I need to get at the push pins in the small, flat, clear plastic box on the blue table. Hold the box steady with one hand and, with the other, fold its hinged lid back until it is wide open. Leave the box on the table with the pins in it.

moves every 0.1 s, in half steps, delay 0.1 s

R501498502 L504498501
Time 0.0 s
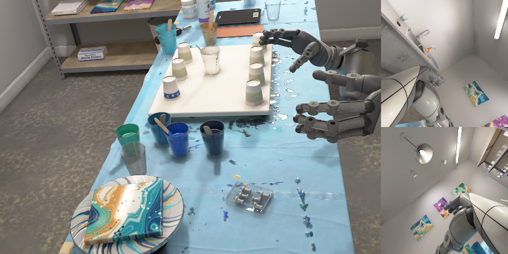C534 R541630521418488444454457577104t509490633i525612635m507613635r489613631e624712579 L535593404409489541541495591104t509510633i525388635m507387635r489387631e624626335

Li499500500m500502500
R504498501 Li497500500m499521498r499511501
Li494500500m498547484r499545493
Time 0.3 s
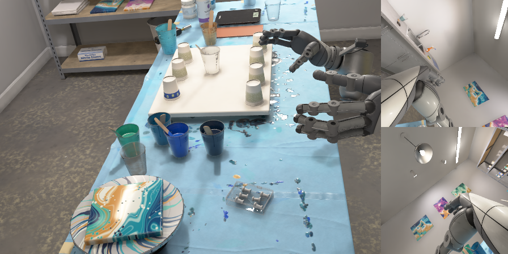C534 R541630521418488444454457577104t509490633i525612635m507613635r489613631e624712579 L535593404409489541541495591103t509510633i524387635m506393635r488389632e624626335

Li493500500m500558458r500563468
Lm501542454r501554444
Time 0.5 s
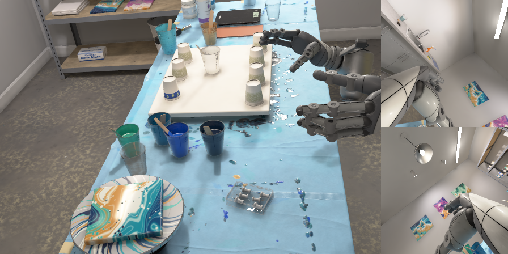C534 R541630521418488444454457577104t509490633i525612635m507613635r489613631e624712579 L535593404409489541541495591082t509510633i519388634m505435618r487432623e624626335

Li497500500m502518467r502525450
hold
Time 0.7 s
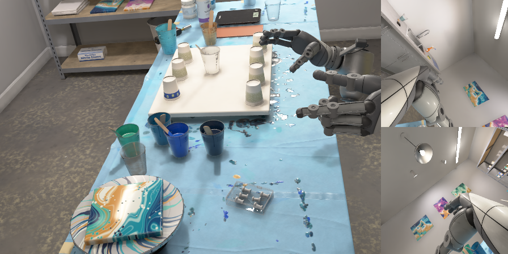C534 R541630521418488444454457577104t509490633i525612635m507613635r489613631e624712579 L535593404409489541541495591073t509510633i517389635m506452588r489457581e624626335

Lm500501493
Lm500500495r500500497
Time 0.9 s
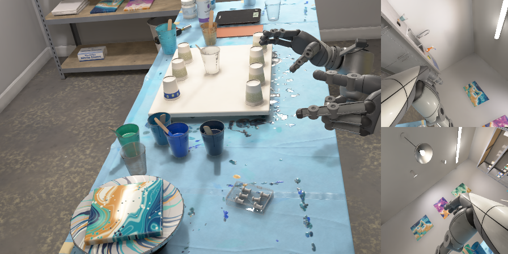C534 R541630521418488444454457577104t509490633i525612635m507613635r489613631e624712579 L535593404409489541541495591073t509510633i516388634m507453584r489457573e624626335

Rt501505501i500504499m500501500
Rt504527505i501516493m500510499r500504499
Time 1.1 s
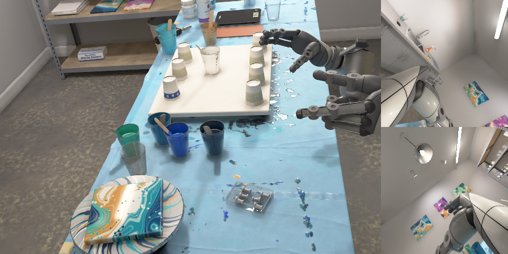C534 R541630521418488444454457577104t509491633i525613635m507613635r489613631e624712579 L535593404409489541541495591073t509510633i516388634m506453581r489457572e624626335

Rt511565500i503531482m499525495r498513496
Rt517593479i504536474m499537487r495532484
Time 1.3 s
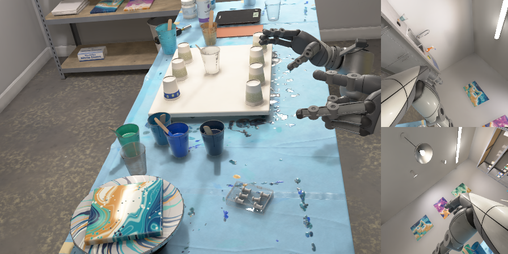C534 R541630521418488444454457577093t513517638i526628628m506624634r488618630e624712579 L535593404409489541541495591073t509510633i516388634m507453581r489457572e624626335

Rt517585466i503526478m498539478r494532482
Ri501512488m499522485r494528479
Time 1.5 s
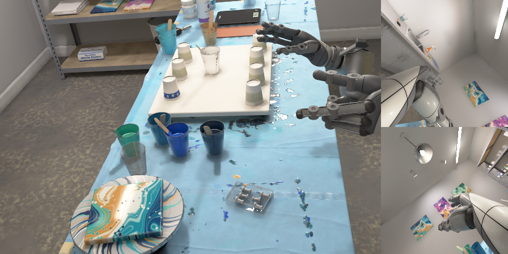C534 R541630521418488444454457577053t525580622i528648613m505651623r484642618e624712579 L535593404409489541541495591073t509510633i516388634m507453581r489457571e624626335

Ri500506494m499510491r497510492
Rt502508492i499502498m500502498
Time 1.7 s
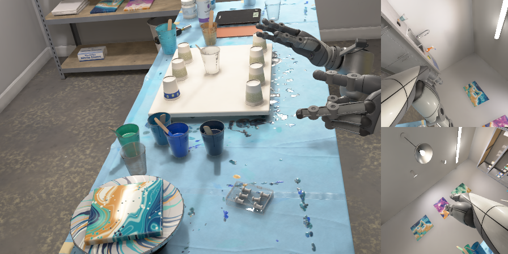C534 R541630521418488444454457577039t529600606i528650610m505660615r481654608e624712579 L535593404409489541541495591073t509510633i516388634m507453581r489457571e624626335

Rt500496498i493478517m499478514r500489509
Rt497479497i490439530m499420517r503440521
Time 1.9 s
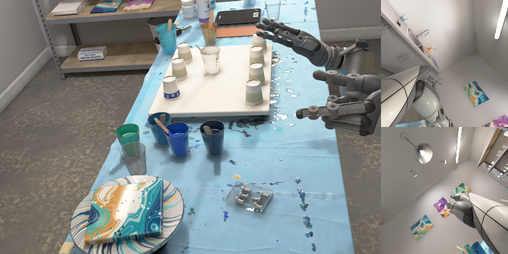C534 R541630521418488444454457577034t530602603i526648613m505657618r481651612e624712579 L535593404409489541541495591073t509510633i516388634m507453581r489457571e624626335

Rt494457490i492412524m501393480r507400493
Rt494453486i496430509m503418454r507408458
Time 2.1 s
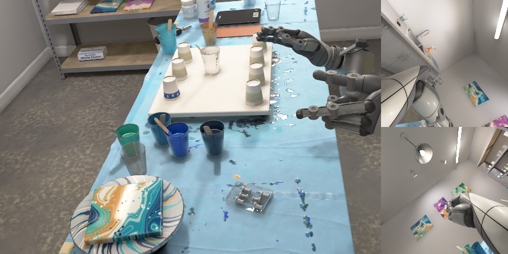C534 R541630521418488444454457577000t526581604i518599638m504582630r488592629e624712579 L535593404409489541541495591073t509510633i516388634m507453581r489457571e624626335

Rm503465452r500451446
Rr500490467
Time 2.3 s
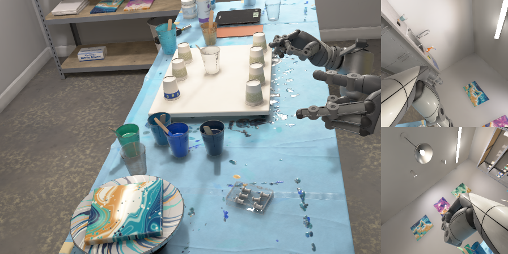C534 R541630521418488444454457577000t523554592i517562637m506549589r488544585e624712579 L535593404409489541541495591073t509510633i516388634m507453581r489457571e624626335

Rt500496496i500495499m500498492r502498490
Rt500496498i501494499r501500494
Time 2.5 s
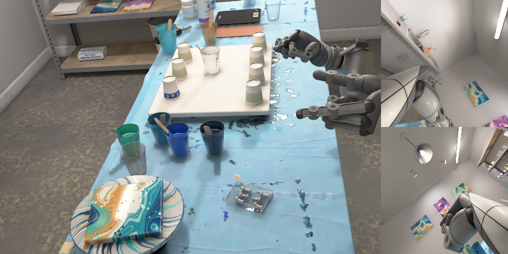C534 R541630521418488444454457577000t523551588i518558636m507547582r489544575e624712579 L535593404409489541541495591073t509510633i516388634m507453581r489457571e624626335

R499504498500498498500i501494498 L502504509498500500500t501495501i500507501
R493516488500494492500t500498499 L498524524495500495500i500506502
